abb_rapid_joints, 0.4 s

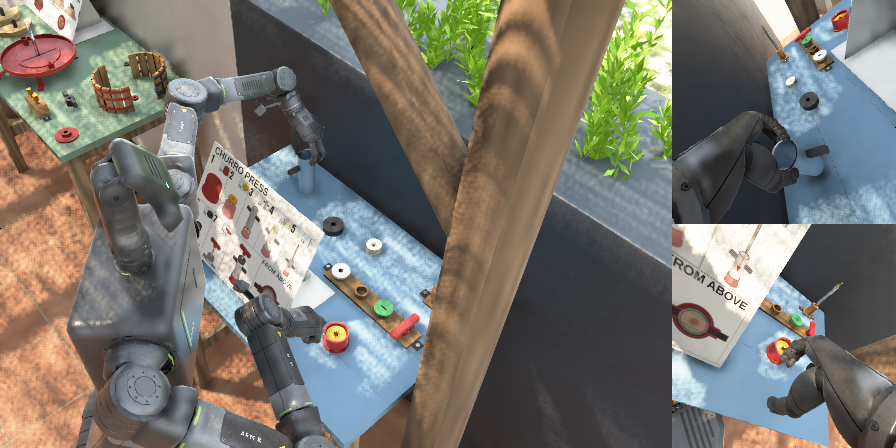R joints 57 11 -90 127 24 -94 72, 264 89 93, 0 0 -100, 82 57 0, 56, tips 15 11 125, 23 82 125, 6 82 126, -10 40 66, -22 39 59. L joints 89 97 -106 59 138 -72 -90, 276 675 126, 0 0 -100, -77 64 0, 41, tips 15 -18 124, 24 -75 125, 5 -75 125, -10 -40 59, -21 -40 53. Torso joints 381. Base. Camera 298 -715 1352, 3 68 -74, 100 -3 2
T_ROB_R: MoveAbsJ [57.2,10.9,-90.0,127.1,23.9,-94.0,72.0], vmax, fine, tool0;
T_ROB_R: g_MoveTo 55.9;
T_ROB_R: Set_thumb [15.2,11.4,124.7];
T_ROB_R: Set_index [23.4,82.2,125.3];
T_ROB_R: Set_middle [6.4,82.3,125.7];
T_ROB_R: Set_ring [-9.5,40.1,65.9];
T_ROB_R: Set_little [-21.5,39.3,59.2];
T_ROB_L: MoveAbsJ [89.0,96.6,-106.4,58.9,137.6,-71.9,-90.2], vmax, fine, tool0;
T_ROB_L: g_MoveTo 41.3;
T_ROB_L: Set_thumb [15.3,-18.3,124.2];
T_ROB_L: Set_index [23.6,-74.5,125.3];
T_ROB_L: Set_middle [5.4,-74.7,124.9];
T_ROB_L: Set_ring [-9.7,-40.2,58.7];
T_ROB_L: Set_little [-21.2,-39.5,53.3];
Set_torso [381.1];
Set_base [0.0,0.0,0.0];

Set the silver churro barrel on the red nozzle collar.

T_ROB_R: MoveAbsJ [54.4,17.0,-86.7,126.8,24.2,-86.1,73.2], vmax, fine, tool0;
T_ROB_R: g_MoveTo 74.1;
T_ROB_R: Set_thumb [15.2,0.4,124.7];
T_ROB_R: Set_index [23.4,93.2,125.3];
T_ROB_R: Set_middle [6.4,93.4,125.7];
T_ROB_R: Set_ring [-9.5,40.2,65.3];
T_ROB_R: Set_little [-21.4,39.4,58.4];
T_ROB_L: MoveAbsJ [90.3,98.6,-100.7,62.1,132.2,-74.7,-84.7], vmax, fine, tool0;
T_ROB_L: g_MoveTo 26.3;
T_ROB_L: Set_thumb [17.2,-41.5,118.3];
T_ROB_L: Set_index [22.2,-61.3,122.6];
T_ROB_L: Set_middle [6.4,-62.6,121.9];
T_ROB_L: Set_ring [-9.7,-41.5,56.9];
T_ROB_L: Set_little [-21.1,-40.5,52.0];
